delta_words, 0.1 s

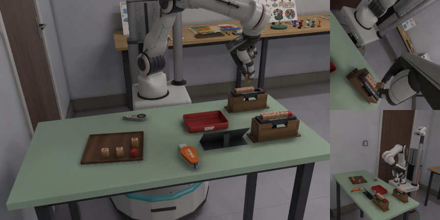R 318 443 1186, 35 93 8, -32 4 95, 7, tips 22 45 177, 22 83 178, 9 64 90, -14 61 79, -31 60 72. Camera 610, -2 45 89, 100 5 0

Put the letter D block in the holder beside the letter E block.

R right 37 down 12 away 19 tipaway 2 cw 7 close 7t501515495i502486495m500499500r500500500l501500500
